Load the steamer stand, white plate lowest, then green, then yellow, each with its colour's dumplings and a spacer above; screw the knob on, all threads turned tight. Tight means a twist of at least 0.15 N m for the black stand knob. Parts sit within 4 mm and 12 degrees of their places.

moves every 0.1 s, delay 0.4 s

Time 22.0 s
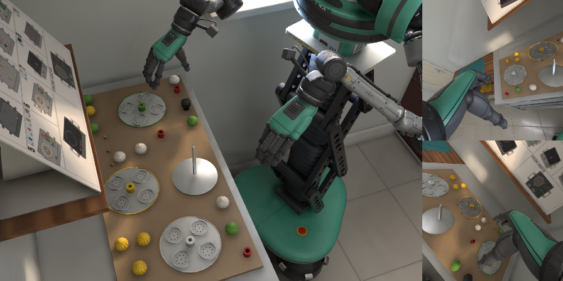C550 R468723493500600500422500438096t515488623i521606624m504606625r487607622l472604602e509717579 L538708416501600500578499563096t515512623i521394624m504394625r487393622l472396602e630700420

hold
Rm500498500
Ri498500500m500481499r500489501l500498501
Ri496500500m500456485r500458494l502476507
Ri495500500m502446462r502437467l506446496
Rm502460457r503451448l507440468
Ri498500500m502483470l505463455
Rl501490466
Rm500499494l500500486
Rm500500495r500500495l500501494
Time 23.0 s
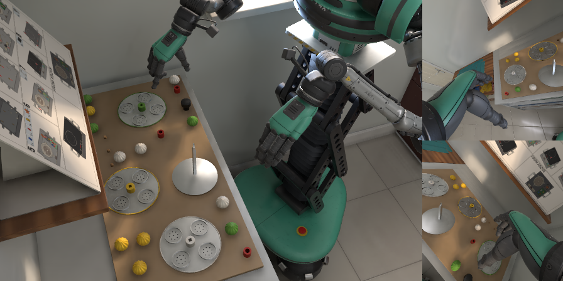C550 R468723493500600500422500438072t515488623i516604624m506545585r490540580l478541585e509717579 L538707416501600500578499563096t515512623i521394624m504394625r487393622l472396602e630700420

Lm500502500
Li498500500m500519499r500511501l500502501
Li496500500m500544485r500542494l502524507
Li495500500m501554462r502563467l506554496
Lm502540457r503550448l507560468
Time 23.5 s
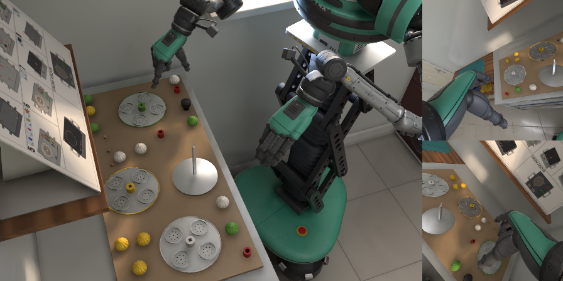C550 R468723493500600500422500438072t515488623i515606624m506543574r490540567l479539560e509717579 L538708416501600500578499563096t515512623i521394624m504396625r487394622l472396602e630700420

Li498500500m502516470l505537455
Lm501504488l501510466
Lm500501494l500500486
Lm500500495r500499495l500499494
B502503498
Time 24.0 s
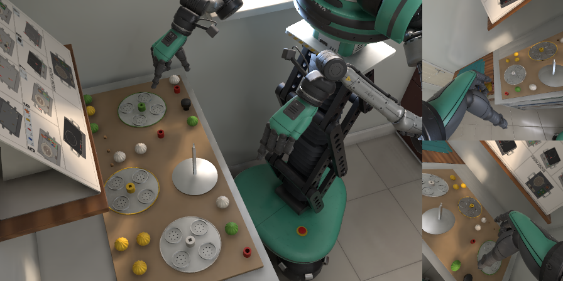C550 R468723493500600500422500438072t515488623i515606624m506543574r490540566l479539560e509717579 L538707416501600500578499563071t515512623i516396624m506456581r490461574l479462576e630700420

Lm500500499r500500498 B508511493
Lr500500499 B515522487
B523533481
B529542475
B534548471
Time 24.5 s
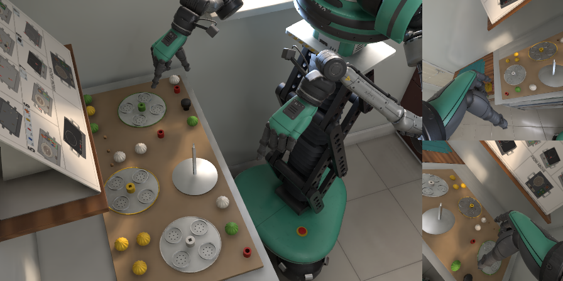C550 R468723493500600500421499438072t515488623i515606624m506543574r490540566l479539560e510717577 L537707415501600500578500562072t515512623i515394624m506456574r490460567l479461560e629700417

B536552469
B537553469
B536550470
B533546472
R499500502 B528540476
